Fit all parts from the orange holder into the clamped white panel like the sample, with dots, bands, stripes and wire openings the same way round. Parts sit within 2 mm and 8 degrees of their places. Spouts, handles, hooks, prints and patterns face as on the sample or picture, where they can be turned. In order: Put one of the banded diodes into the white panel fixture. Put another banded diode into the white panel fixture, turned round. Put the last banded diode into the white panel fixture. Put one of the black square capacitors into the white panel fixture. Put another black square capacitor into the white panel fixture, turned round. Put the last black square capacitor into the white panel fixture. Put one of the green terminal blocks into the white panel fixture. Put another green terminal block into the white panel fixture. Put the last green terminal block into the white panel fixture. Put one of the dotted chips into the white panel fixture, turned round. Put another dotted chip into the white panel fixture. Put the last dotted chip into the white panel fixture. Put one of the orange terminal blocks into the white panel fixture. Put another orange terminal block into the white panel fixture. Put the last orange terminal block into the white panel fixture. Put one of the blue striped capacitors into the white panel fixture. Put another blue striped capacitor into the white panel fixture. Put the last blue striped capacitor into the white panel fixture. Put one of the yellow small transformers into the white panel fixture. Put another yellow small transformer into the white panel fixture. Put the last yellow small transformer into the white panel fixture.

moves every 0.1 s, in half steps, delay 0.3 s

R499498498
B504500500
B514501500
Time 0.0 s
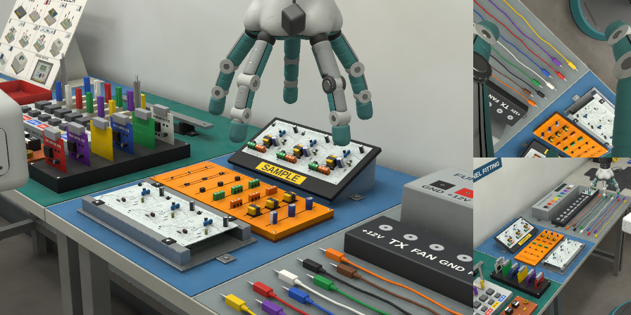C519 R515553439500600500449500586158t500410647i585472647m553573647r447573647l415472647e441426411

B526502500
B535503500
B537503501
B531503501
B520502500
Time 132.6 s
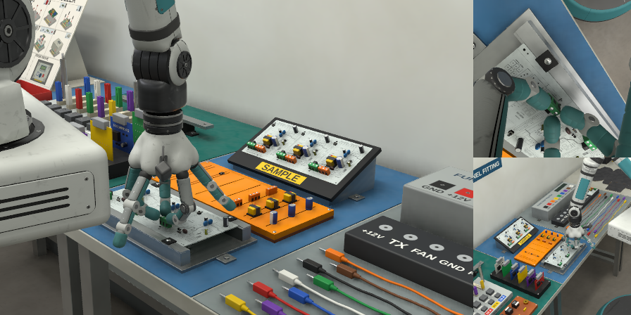C519 R473614501499600500435500576017t500484632i606465635m510513633r490514633l395465636e457457465

hold
hold
hold
R501502497
R499504498
R499502498
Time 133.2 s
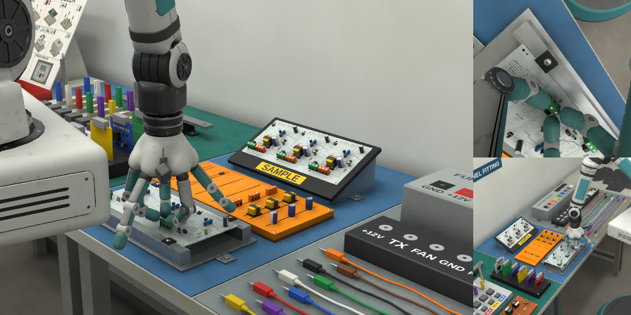C519 R473615501500600500435500576017t500483632i606465635m509513633r490513633l395465636e457458466

hold
hold
Rt500501500m499500500r501499500l498500499
Rt500499500m500499500r500499500l499500500
Rm500501500r500501500
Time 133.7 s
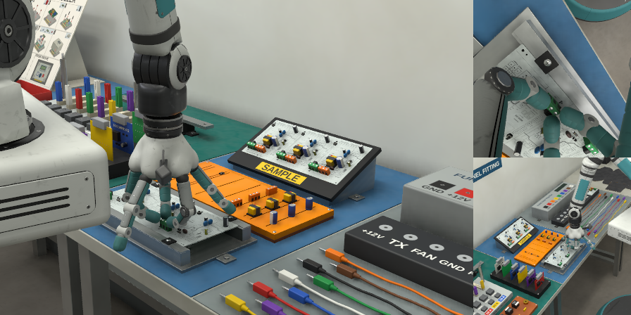C519 R473616501500600500435500576017t500483632i606465635m509513632r490513633l395465636e458459466

Rm501501500r499501500
Rt500498500i502500499m502503500r498503500l499499499
Rt500497500i504499497m503504500r497504500l495498496
Rt500497500i505498496r498503499
Ri505498496l495499496
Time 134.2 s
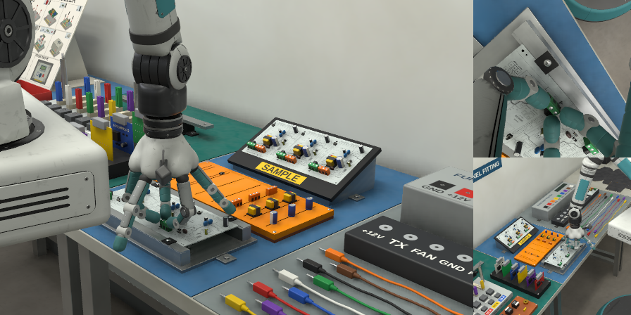C519 R473616501500600500435500576018t500482633i606465635m509513632r490513633l395466636e458459466

Rl495499496
hold
R499494498
R499488498l498499498
R500480496
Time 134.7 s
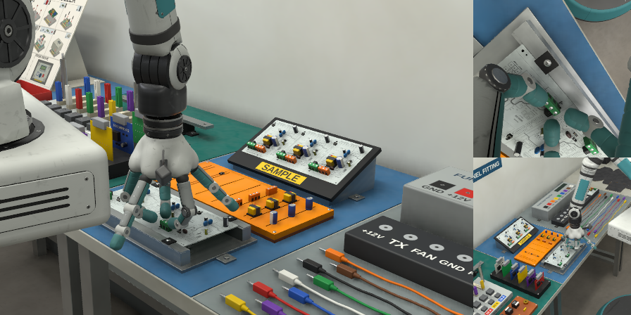C519 R473616501500600500435500576026t500479633i613463629m512517633r487517632l389464631e458459466

R500474496
R499478498l499500499
R499490498
hold
hold
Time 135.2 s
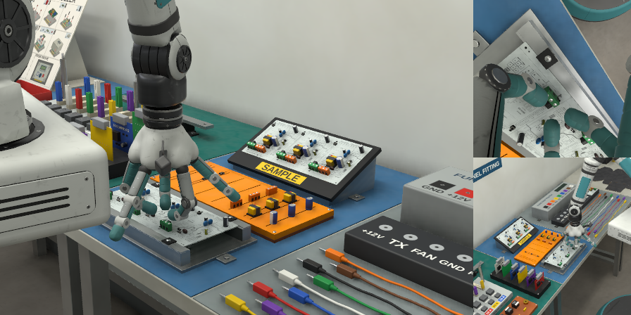C519 R473612501500600500435500576026t500479633i613463629m512517633r487517632l387463629e456456463

R504498511502490499500t500501500m500499500r501500500
R509498527502480499500t500503498i499501501m498497498r502498498l500500499
R513498543500472500500t500501500i500500499m500499500r501500500l498499498
R517498557500462500500i501500499r500499500l497499497
R521498573500452500500r500500501
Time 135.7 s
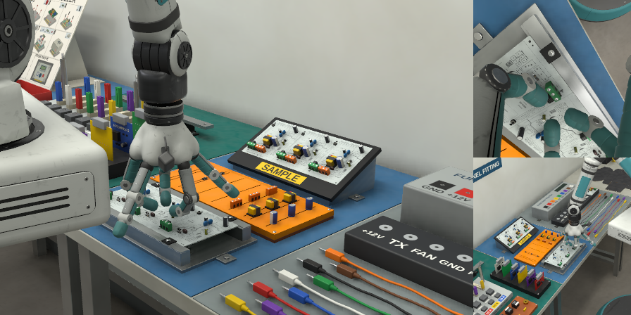C519 R473611503500600500431500572026t500480632i613463629m512517632r488517632l389464631e456456463

R525498585500444500500
R527498591502440499500
R528498592502440499500
R528496592500440500500
R528496592500438500500
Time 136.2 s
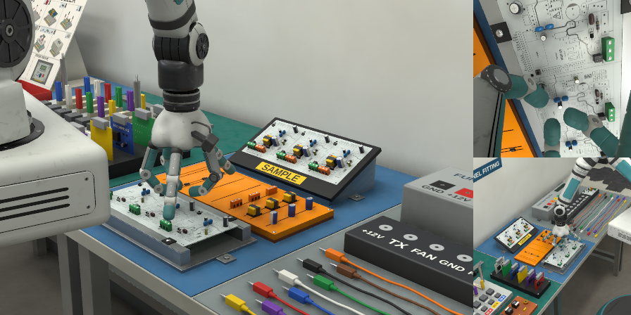C519 R479611522500600500407500536024t500480632i613463629m512516632r488516632l389464631e458462470

R528498592502438499500
R529500591503440501500
R528504590503440501500
R526508586502442499500
R522510575502450499500
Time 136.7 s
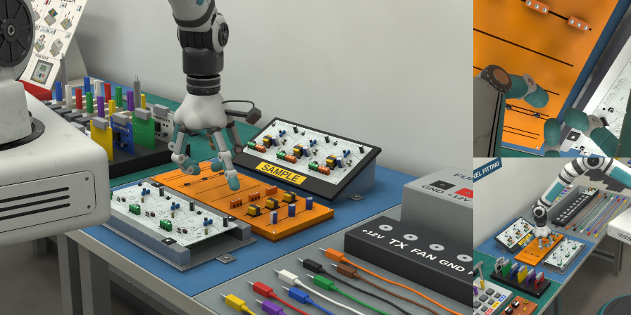C519 R488611551500600499404499473024t500480632i613463629m512516632r488516632l389464631e461478483

R517512562502460499500
R511516540502472499500
R506518519503484501500
R504512507
R501502502502500499500
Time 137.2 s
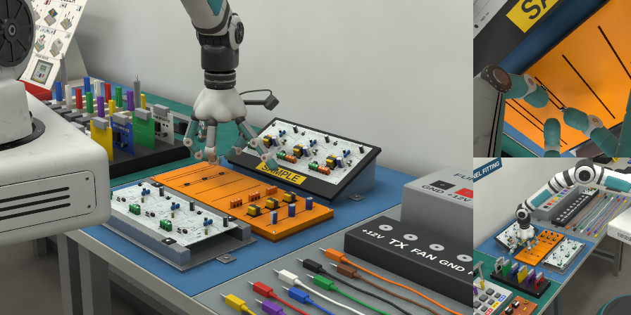C519 R493615570500600499423499436024t500480632i613463629m512516632r488516632l389464631e463493490

hold
hold
hold
R500502496t500503500m498498500r502497500l498500498
R500508496t500502499i499500501m499499499r501499499l499500499
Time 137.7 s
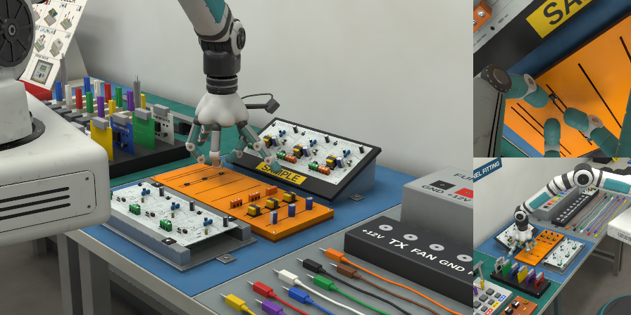C519 R494617572500600500426500433024t500480632i613463629m512516632r488516632l389464631e464498492

R501512497t500507495i496501504m496495496r504495496l501500500
R499510498t500502500i499500500m499498500r501498500l498499498
R499508498t500502499m499498499r501498499l498499498
R499506498t500506496i498501502m496495496r504494496l499500499
R500506496t500500502i503499497m499500502r500500502l497499497
R500504496t500502499i503499498m498498499r501498499l498499498
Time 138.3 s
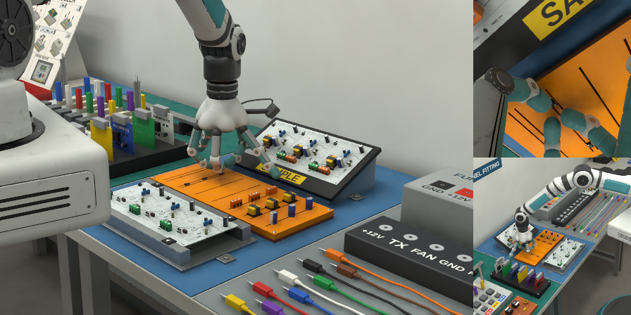C519 R494620572500600500426500433015t500485630i611464630m509513630r491513630l391465633e464500492

R499504498t500496504i504499496m502503503r498503503l496499496
R499502498m501501502r499502502
Rl496499496
hold
Rl496499496
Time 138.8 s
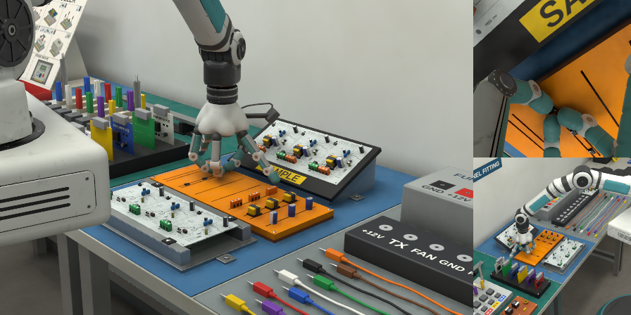C519 R494622572500600500426500433011t500487630i611464631m508511631r492511631l390464632e464501493

Rl496499496
Rt500501500m499499500r501499500l497499497
Rt500505500m497496500r503496500
hold
Rt500505500m497496500r503496500
Rt500505500m497496500r503496500
Rt500500501m499500499r501500499
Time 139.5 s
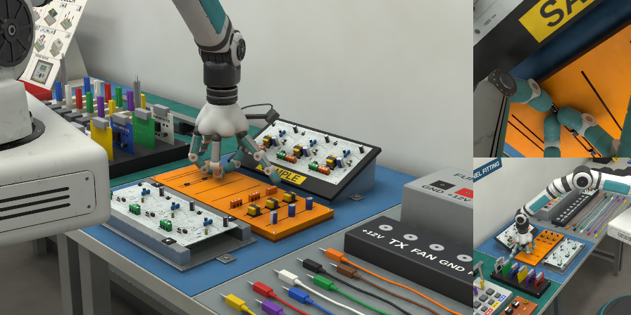C519 R494622572500600500426500433010t500487632i613463629m507510633r492510633l390465632e464501493

Rt500501499i498501502m498498498r502498498l499499499
Rt500502497i495501504r502499497l501500501
Ri494502505l503501502
Rt500502498i494502505l503501503
Ri495502504l503501503
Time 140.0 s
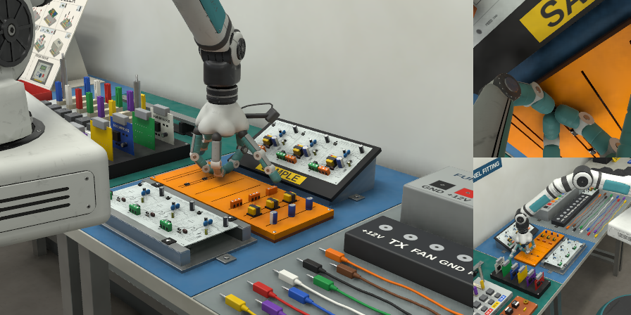C519 R494622572500600500426500433005t500490633i611464630m507508633r493508633l390464632e464501493

Ri495502504l505501504
Ri495501504m498499499l503501502
hold
Ri495501503l498499498
hold
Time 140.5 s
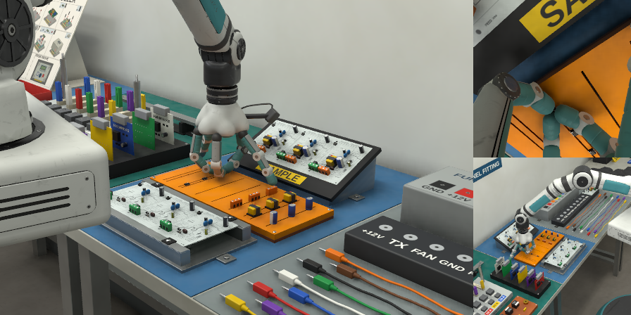C519 R494622572500600500426500433005t500490632i605466636m507508633r493509632l395466636e464501493

hold
Ri503499498l499500499
Ri503500498m499499499r501499499
Ri503500498
Ri503500498l499500499
Ri503499498l499500499
Ri503499498
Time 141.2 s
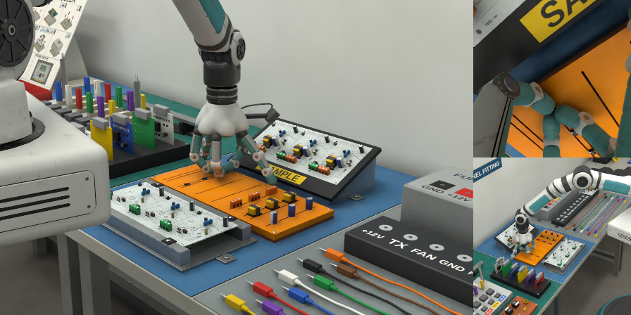C519 R494622572500600500426500433005t500490632i604465636m507508633r493509632l402468641e464501493

Ri503499498l499500499
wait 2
R499500498500512500500i502499498l494498496
R499500498500524500500l494498496
R498500497500536500500
R498500497500544500500l494498496
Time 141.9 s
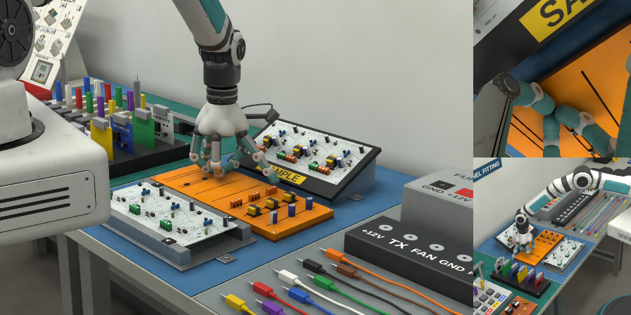C519 R494622572500600500426500433006t500490632i609464632m507508633r493509632l408470645e464501493

R500500496500546500500
R501500497500544500500l494498496
R499500498500528500500
Rl494498496
R498496497500498500500l494498496
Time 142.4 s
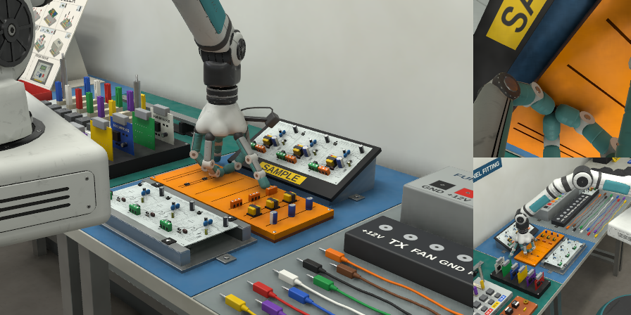C519 R494622572500600500408500461006t500490632i611463631m508508632r493509632l405469643e464501493

R498494497500492500500l494498496
R499494498502486499500l495498496
R499492498502482499500l495498496
R499492498500488500500l495498495
R499490498500496500500
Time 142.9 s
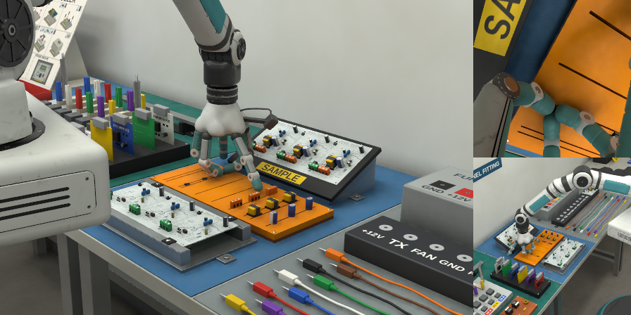C519 R494622571500600500405500470006t500490632i611463631m508508633r493509633l399467639e464501493

R501482497
R500472496
R497462495500506500500
R493458492500516500500
R486470487500536500500
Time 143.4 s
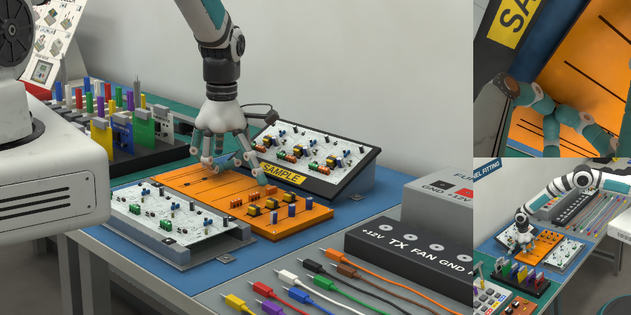C519 R494620572500600500408500462006t500490632i611463631m507508633r493509633l397466637e464499492

R478486482500552500500
R475494480500564500500
R473496476500570500500
R472498475500570500500
R472498475500570500500
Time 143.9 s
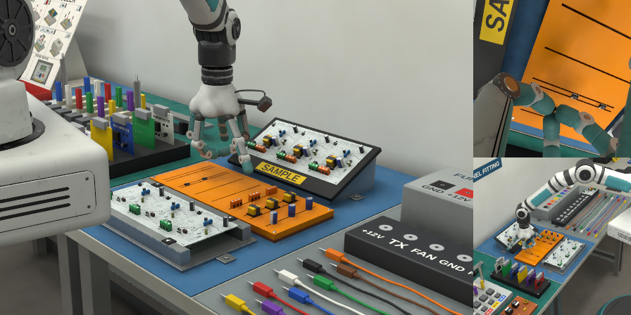C519 R491612569500600500401500486006t500490632i611463631m507508633r493509633l397466638e462492490

R473498476501572502500
R473496476501574502500
R472498475500572500500
R473498476500572500500
R473498476498572501500
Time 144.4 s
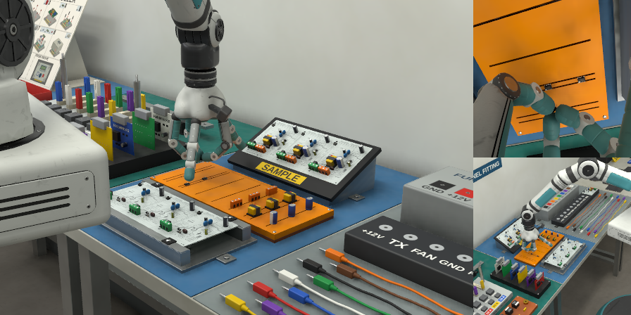C519 R483612563500600501418500557006t500490632i611463631m507508633r493509633l397466638e458483487

R473496476498572501500
R473496476500572500500
R472498475500572500500
R472498475500572500500
R473498476500572500500
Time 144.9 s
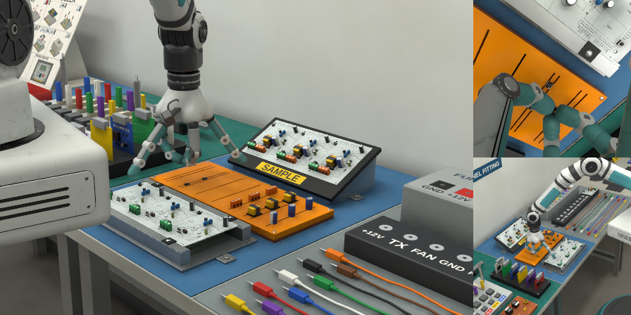C519 R476612558500600500467500594006t500490632i611463631m507508633r493509633l397466638e455479486

R473498476501572502500
R473498476501572502500
R473498476500570500500
R474496478500568500500
R476498479500560500500
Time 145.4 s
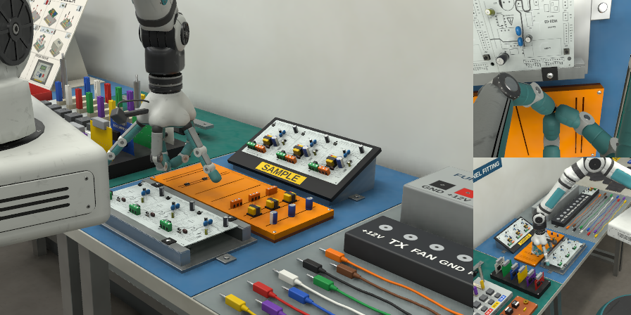C519 R469612552500600500535500594006t500490632i611463631m507508633r493509633l397466638e452475484

R480498481500550500500
R483498487500538500500
R490498490500528500500
R494498494500514500500
hold
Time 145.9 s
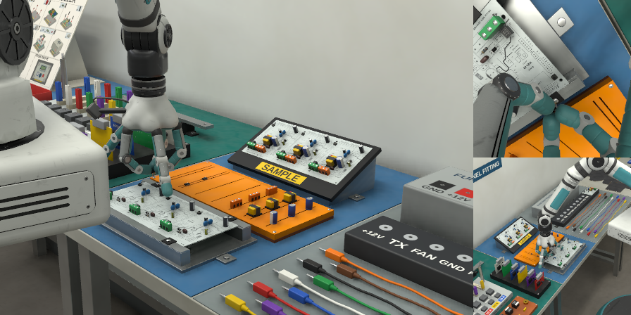C519 R462612546500600500583500555006t500490632i611463631m507508633r493509633l397466638e448471481

hold
hold
R507498484
R515498470
R525496456502502499500
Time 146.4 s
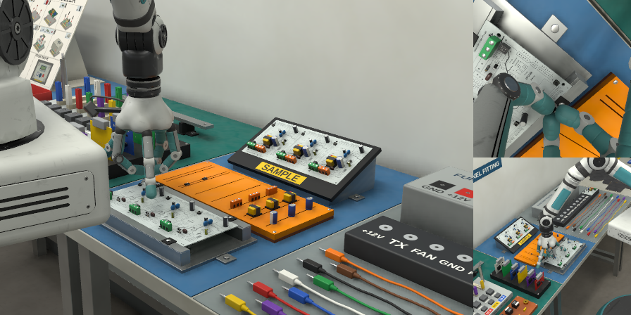C519 R460612545500600500588500547006t500490632i611463631m507508633r493509633l397466638e448471481

R531496445502500496500
R539498431502500496500
R545498421502500496500
R551498416501500495500
R550498414501500495500
